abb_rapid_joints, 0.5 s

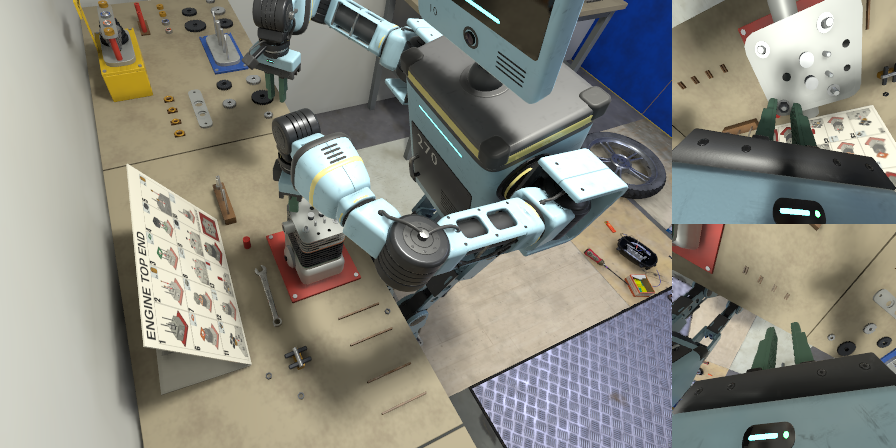R joints 118 66 -78 116 -76 107 8, 397 -328 282, 0 1 -100, 71 -71 -1, 21. L joints 115 7 -87 87 -84 94 48, 455 -35 213, 1 -1 -100, 53 85 0, 20. Torso joints 469. Base. Camera 653 502 920, -30 -51 -81, -91 40 8
T_ROB_R: MoveAbsJ [118.2,65.9,-77.6,116.3,-76.0,107.1,8.1], vmax, fine, tool0;
T_ROB_R: g_MoveTo 21.0;
T_ROB_L: MoveAbsJ [114.5,6.9,-87.0,86.6,-84.2,93.7,48.1], vmax, fine, tool0;
T_ROB_L: g_MoveTo 20.1;
Set_torso [468.9];
Set_base [0.0,0.0,0.0];

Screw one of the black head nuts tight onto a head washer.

T_ROB_L: MoveAbsJ [117.1,7.1,-90.2,86.4,-81.2,91.0,115.2], vmax, fine, tool0;
